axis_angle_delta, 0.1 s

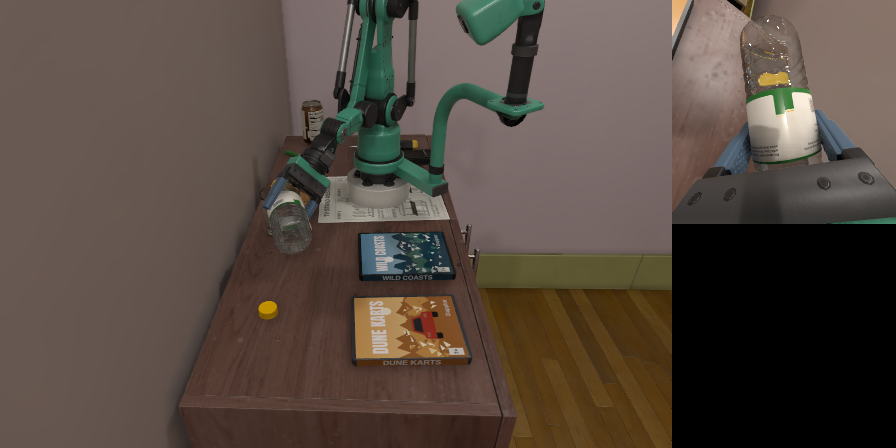R 297 144 118, 76 33 -56, 64 -25 73, 59. Camera 555 783 527, -41 -74 -54, -86 51 -4

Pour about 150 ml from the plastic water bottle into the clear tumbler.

position: 0.0 0.0 0.0; rotation: 0.80 -0.59 0.01 0.4; gripper: 5.6
